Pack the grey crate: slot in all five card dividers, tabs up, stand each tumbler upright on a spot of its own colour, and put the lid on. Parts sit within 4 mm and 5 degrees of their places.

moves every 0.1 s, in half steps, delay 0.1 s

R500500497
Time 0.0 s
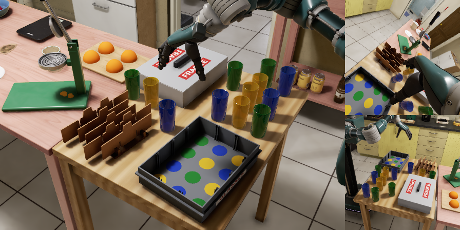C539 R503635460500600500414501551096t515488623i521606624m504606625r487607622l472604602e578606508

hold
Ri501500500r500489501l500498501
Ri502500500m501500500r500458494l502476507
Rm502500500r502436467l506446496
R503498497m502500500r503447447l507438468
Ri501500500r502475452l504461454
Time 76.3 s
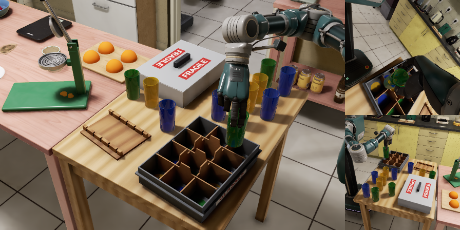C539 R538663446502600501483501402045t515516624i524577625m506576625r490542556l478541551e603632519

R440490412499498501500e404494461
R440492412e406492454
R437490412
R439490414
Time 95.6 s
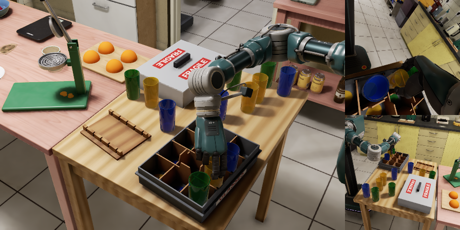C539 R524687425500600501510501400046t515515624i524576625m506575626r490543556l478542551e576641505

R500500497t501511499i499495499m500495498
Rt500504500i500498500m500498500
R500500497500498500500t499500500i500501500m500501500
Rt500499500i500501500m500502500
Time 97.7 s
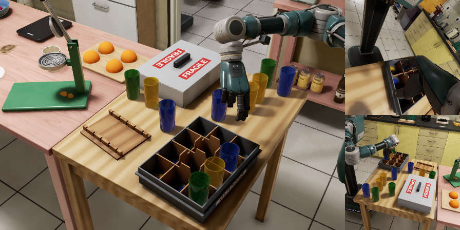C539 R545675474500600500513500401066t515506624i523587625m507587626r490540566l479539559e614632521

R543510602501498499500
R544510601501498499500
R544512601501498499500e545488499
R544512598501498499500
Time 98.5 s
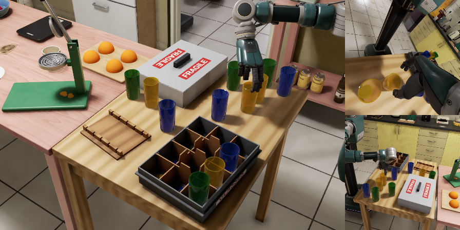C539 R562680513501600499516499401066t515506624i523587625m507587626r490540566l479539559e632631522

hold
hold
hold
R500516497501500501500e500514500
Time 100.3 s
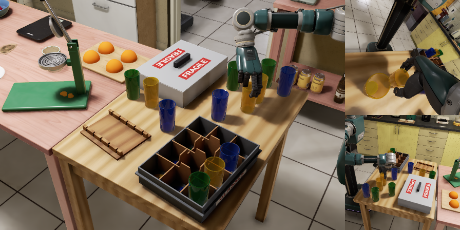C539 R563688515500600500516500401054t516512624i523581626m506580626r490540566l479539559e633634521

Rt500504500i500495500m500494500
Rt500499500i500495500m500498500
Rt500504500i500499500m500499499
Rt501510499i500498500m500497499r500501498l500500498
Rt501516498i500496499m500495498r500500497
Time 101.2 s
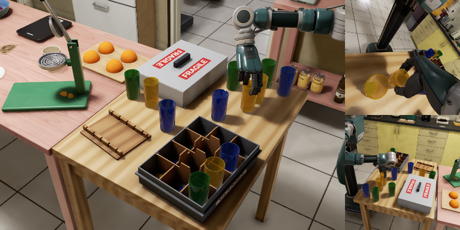C539 R563685514500600500517500401046t515515624i524577625m507576625r490540562l479539556e632634521

R483438423500498500500r500500497l500500498
R477444403t500514498l500500498
R474452394500498500500e472490503
R474458392500498500500r500501497l500501498
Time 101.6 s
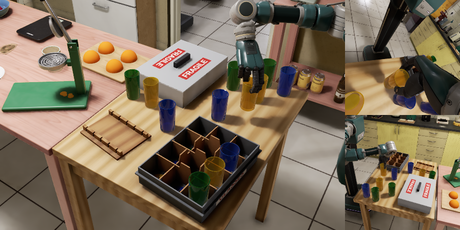C539 R559673498500600500518500402046t515515624i524577626m507576625r490540559l479540554e630632522

R475462390500496500500
R475466390
R474468389497498500500r500501499l500501499
R475466387497496500500
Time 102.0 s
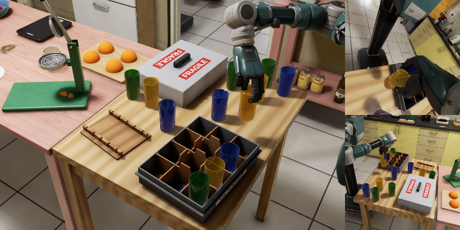C539 R553666476501600501520501402046t515515624i524577626m507576625r490541557l478541552e621631522

R475468390e428490492
R480474408500498500500r499501499
R485482432
R492490462
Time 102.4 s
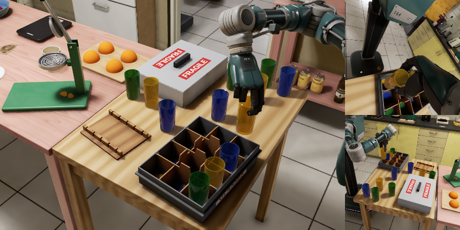C539 R548660455501600501523501403046t515515624i524577626m507576625r490542556l478542551e606629520

hold
hold
hold
R499528496
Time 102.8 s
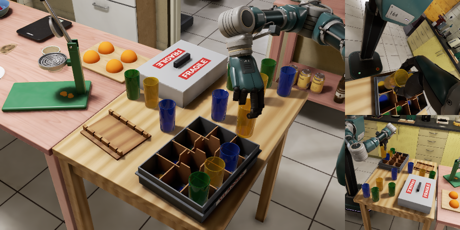C539 R547659453501600500522500403046t515515624i524577626m507576625r489542556l478542551e602629520

R496558496500500497500
R497582497
R497588497e508534497
R500584497e513530498
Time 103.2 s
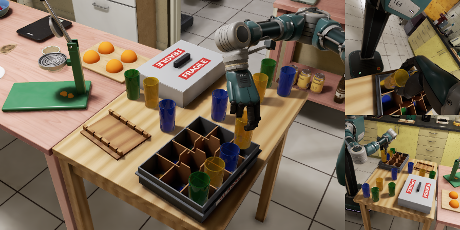C539 R547672453502600500523500403046t515515624i524577626m507576625r489542556l478542551e602634519

R501570496
R501550496
R500532497
R501514499
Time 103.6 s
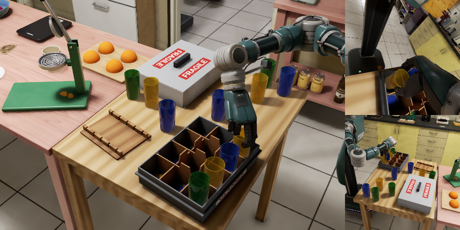C539 R547686452502600500522500403046t515515624i524577626m507576625r489542556l478542551e604640518

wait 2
R500500497
Rt501510499i500495499m500494499r500501500
Rt500504500i500498500m500498500r500501500
R500500497500502500500t500499500i500501500m500501500r500499500
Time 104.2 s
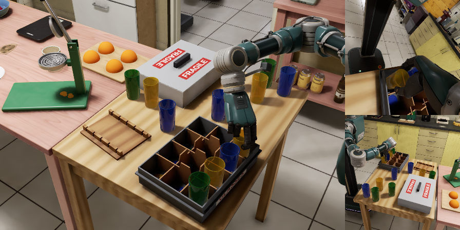C539 R547687452502600500522500403046t515515624i524577626m507576625r490543556l478542551e604641518

Rt500499500i500501500m500501500r500499500
Rt500498500i500502500m500502500
Rt500498500i500503500m500502500
R501496499t500495500i500506500m500506500r500500501l500499501
R501474499t500493500i500508500m500509500r500498503l500500503
R503452503500498500500t500495500r500499506l501498505
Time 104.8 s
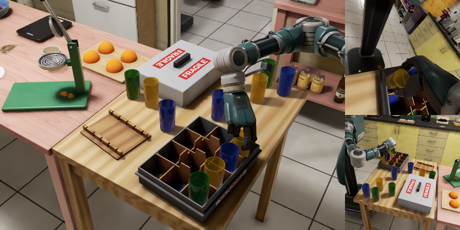C539 R547687452502600500522500402054t515512625i524581626m507580625r490542556l478542551e604641518

R510444521500502500500r500499504l501499503
R518448545500506500500r500500503l501498504
R527462573500510500500r500500502e568474516
R532476591500514500500l501499503e579476513
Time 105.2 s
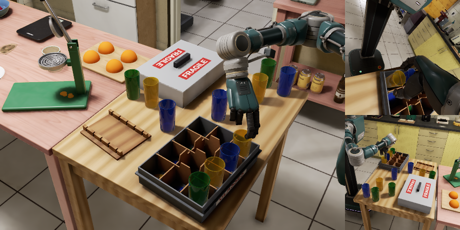C539 R548677457502600500520499402065t515507625i524587626m507587625r490540561l478540556e608636520

R535490600500516500500r500500502l500500502e591480510
R535498600501516501500r500500502e581484503
R535506600503516500500r500500502l500500501e574488499
R536510598501516499500r500500502e568490496
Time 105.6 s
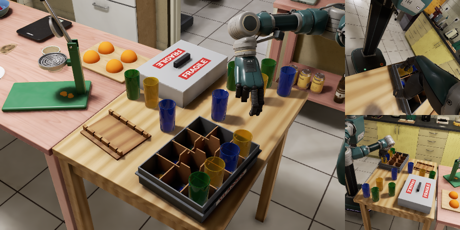C539 R555674478501600499509499400066t515506624i524587626m507587625r490540564l478539559e626632522

R537510600500516500500e562492493
R536510601501514501500e555492492
R535512600503514500500e542488493
R535514600503516500500
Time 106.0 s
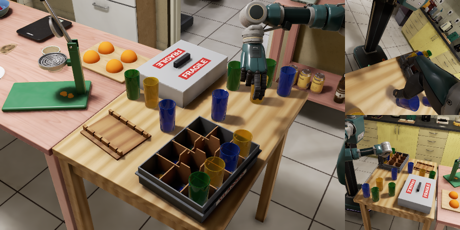C539 R563676499501600499498499400066t515506624i524587626m507587625r490540566l479539560e639630521

R535514600501516501500
R534512594501514501500
R528512577501512499500
R521508556501510499500
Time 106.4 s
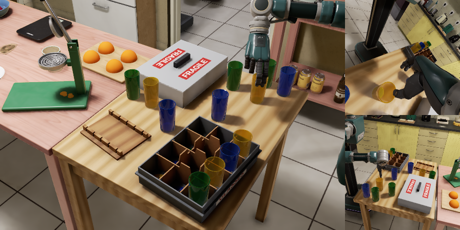C539 R570679521500600499487499401066t515506624i524587626m507587625r490540566l479539560e645629520

R510504529
hold
hold
hold
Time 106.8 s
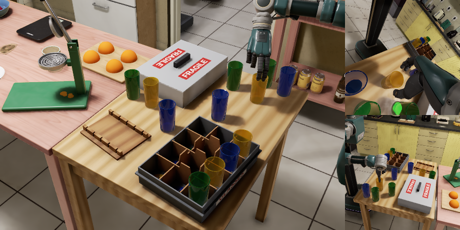C539 R573680529500600499482500402066t515506624i524587626m507587625r490540566l479539560e646629519

hold
R503514497
R504530499
R504536499501502501500
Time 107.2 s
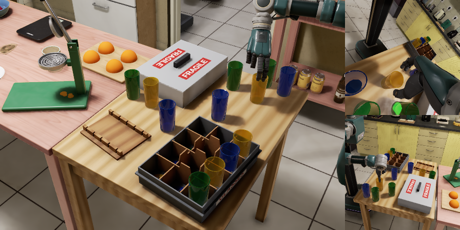C539 R573681529501600500483500402066t515506624i524587626m507587625r490540566l479539560e646629519

R500532497
R501520496
hold
hold
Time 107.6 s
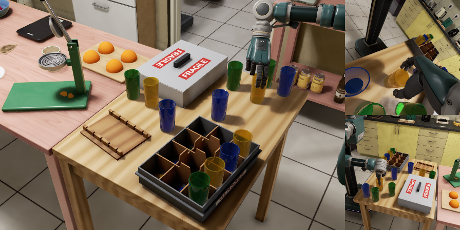C539 R574688529500600500482500402066t515506624i524587626m507587625r490540566l479539560e646630519

hold
Rt500505500i500496500m500495500
hold
Ri500496500m500495500
Rt500504500i500496500m500495500
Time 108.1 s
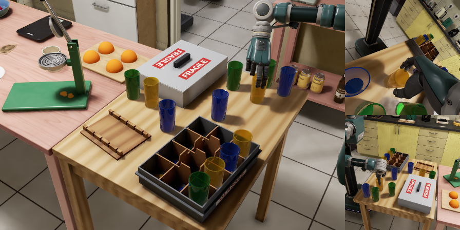C539 R574688529500600500482500402059t515510625i524584626m507584625r490540566l479539560e646630519

R500498497t500504500i500495500m500495500
Rt500504500i500495500m500495500
Rt500504500i500495500m500495500
Rt500499500i500495500m500494500
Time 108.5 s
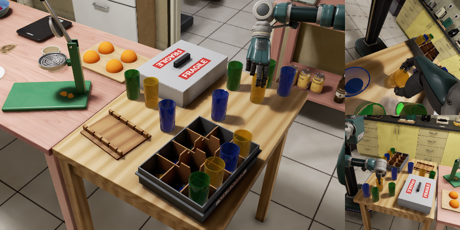C539 R574688529500600500482500402050t515514625i524579626m507578626r490540566l479539560e646630519

Rt501500500i500499500m500499500
Rt501506499i499498499m500498499r500500499l500500499
Rt501513498i499497499m499497498r500500497l501500497
Rt500515498i499495499m499495498
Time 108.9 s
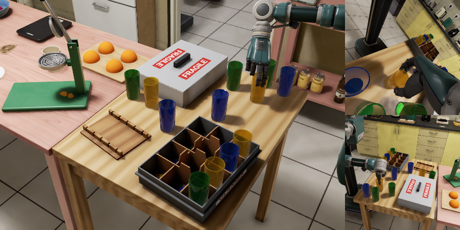C539 R574688529500600500482500402049t515513625i524577626m507576626r490540566l478539559e646630519

R499488496i500494499r500500497
R497470492500502500500i500492499m500493498r500500497l501501497
R487454476500510500500
R474448452500522500500m500493499r500500497
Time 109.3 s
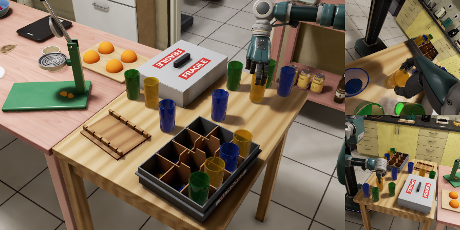C539 R573686528500600500481500402046t515515624i524577625m506576625r490540562l479539556e646630519

R460450431500530500500t500513499r500501497l500500498
R453458422500534500500
R449466420500536500500r500501497l500500498
R450472419500538500500
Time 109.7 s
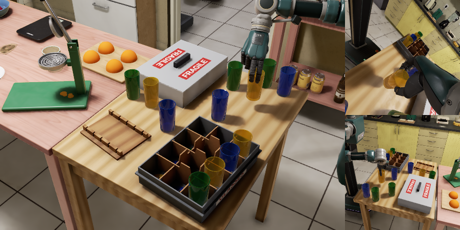C539 R566676516500600501463501407046t515515624i524576625m506576625r490540559l479540553e648628519

R450474419499538501500
R450474419499538501500t501514498i499494499r500501499l500501499e487490504
R449476418500538500500
R449478418500538500500
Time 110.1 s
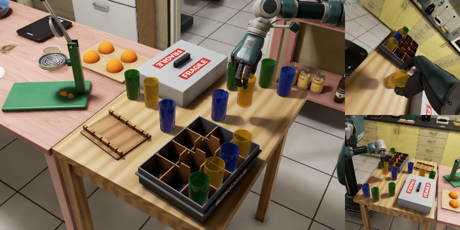C539 R555671500501600500439501421046t514515625i524576625m506576625r490541557l479540552e647627519

R452480418499538501500r499501499l500501499
R450480419499538501500
R450480419499538501500
R449480418500538500500
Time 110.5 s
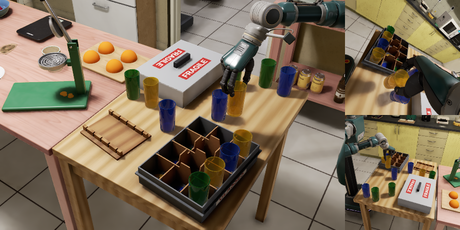C539 R544667483501600501420501440046t515515624i524576625m506576625r490542556l478541551e639627521

R449480418500538500500
R452480418500538500500
R452480418499538501500
R450482419499538501500
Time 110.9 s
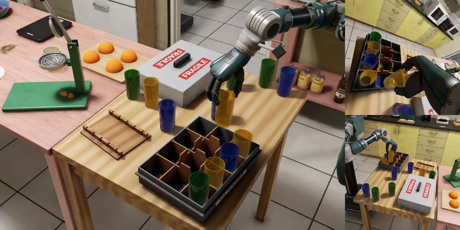C539 R533663467501600501407501463046t515515624i524576625m506576625r490542556l478542551e621627522

R456484427500534500500e396482484
R465488441500528500500
R478490462500520500500
R493494482
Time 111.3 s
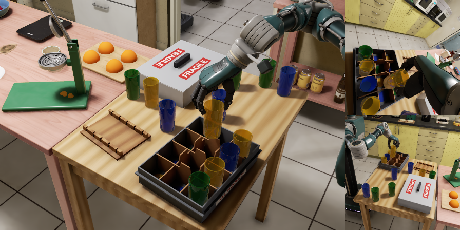C539 R524660452501600500401501487046t515515624i524576625m506576625r490542556l478542551e599624519

R500498494
hold
hold
hold
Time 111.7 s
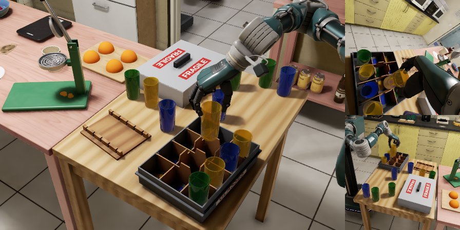C539 R522659451501600500400501491046t515515624i524576625m506576625r490542556l478542551e596624518

hold
R500500497
hold
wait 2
R500526494
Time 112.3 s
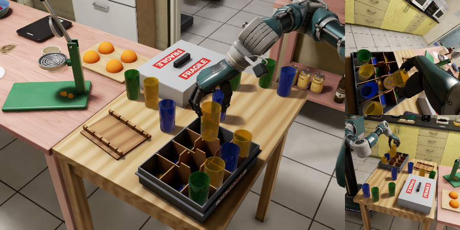C539 R522660450501600500400501491046t515515624i524576625m506576625r490542556l478542551e596624518

R499558496501500499500
R499582496
R500588497
R501584496
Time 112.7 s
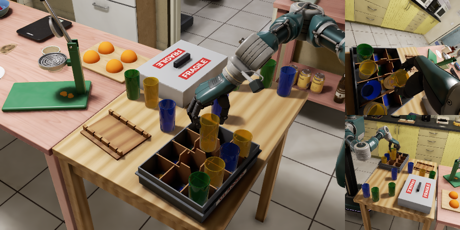C539 R522672450502600501400502490046t515515624i524576625m506576625r490542556l478542551e596630518

R501572499
R500552497e507524498
R500532497e504512499
R501514496e503504500
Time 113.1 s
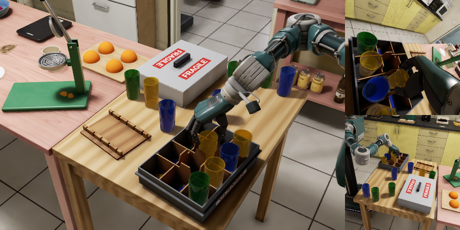C539 R522686450502600501400502490046t515515624i524576625m506576625r490542556l478542551e597638517

hold
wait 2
R501502499500502500500t500507499i499497500m500497499
Rt499500500i500499500m500499500
Rt500499500i500501500m500501500
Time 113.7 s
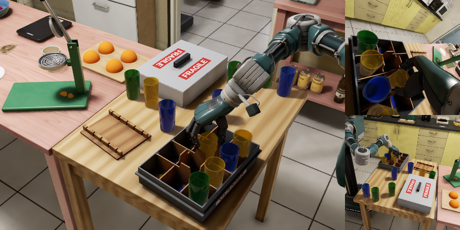C539 R522687450502600501400502491046t515515624i524576625m506576625r490542556l478542551e597639517

Rt500498500i500502500m500502500
Rt500498500i500503500m500503500
R500496497t500497500i500503500m500503500
R500472497t500493500i500508500m500509500r500500503l500499503
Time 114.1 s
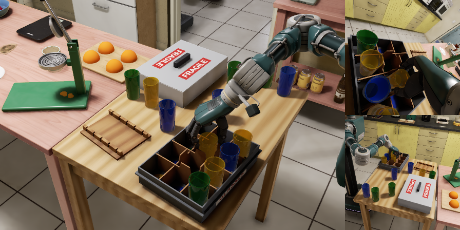C539 R522687450502600501400502491052t514512624i524579625m506579625r490542556l478542551e597639517

R501448501r500499504
R506440520500506500500r500498507l501498506
R512446539500514500500t501499500l501499503
R520462569500522500500i500501500r500500504
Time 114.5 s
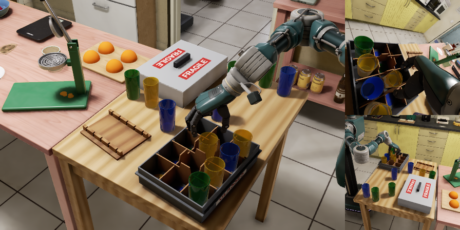C539 R523678453502600500400502494066t514506624i524586625m506587625r490541561l478540555e598635518

R526480589500530500500r500500502l500500502
R529496600500534500500r500500502e585486515
R527506601501534501500r500500502
R528512601501534501500r500500502l501500502
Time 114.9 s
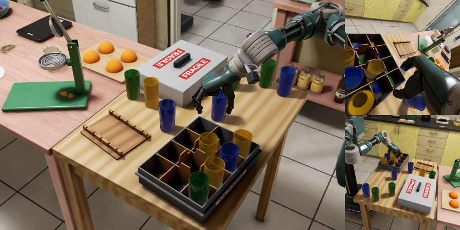C539 R528674472501600500401501516066t515506624i524587625m506587625r490540564l478540558e613631522

R528518601500534500500
R528520601500534500500
R527518596501534501500
R523514577501528501500
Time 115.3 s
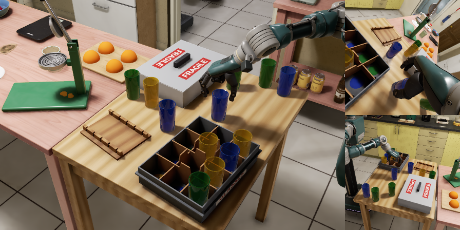C539 R534678494501600499408501539066t515506624i524587625m506587625r490540566l479539559e629631522

R515512556503520500500
R508506530
R503502508500504500500
hold
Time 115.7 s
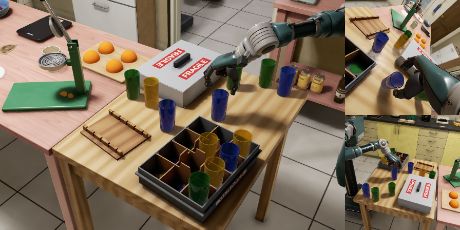C539 R537680504500600500414500550066t515506624i524587625m506587625r490540566l479539559e636631521

hold
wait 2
R503514497501498499500
R503530497
R501536499
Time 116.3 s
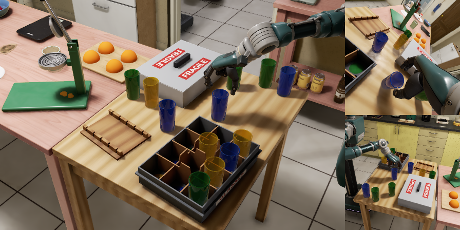C539 R537681504501600500414500550066t515506624i524587625m506587625r490540566l479539559e636631521

R500532497
R500520497
hold
hold
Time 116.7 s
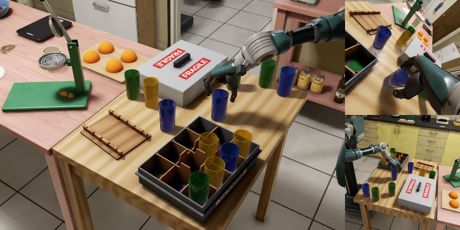C539 R537688505501600500413501550066t515506624i524587625m506587625r490540566l479539559e636633521

hold
hold
hold
R501496499
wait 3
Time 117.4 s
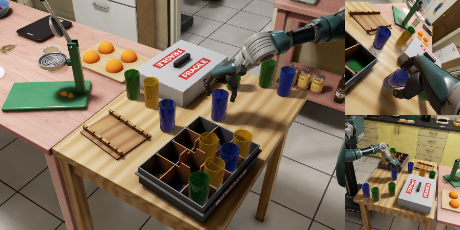C539 R537688505501600500413501550066t515506624i524587625m506587625r490540566l479539559e636633521

Rt500505500i500495500m500495500
hold
Ri500495500m500495500
Rt500504500i500495500m500495500
Rt500504500i500495500m500495500
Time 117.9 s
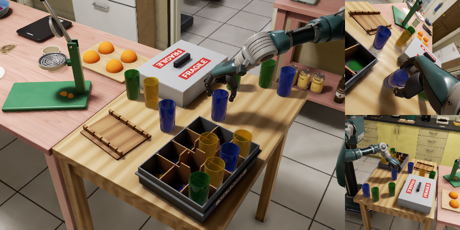C539 R537688505501600500413501550056t515511624i524582625m506582625r490540566l479539559e636633521

Rt500504500i500495500m500495500
Rt500504500i500495500m500495500
Rt500504500i500495500m500495500
Rt499500500i500499500m500499500
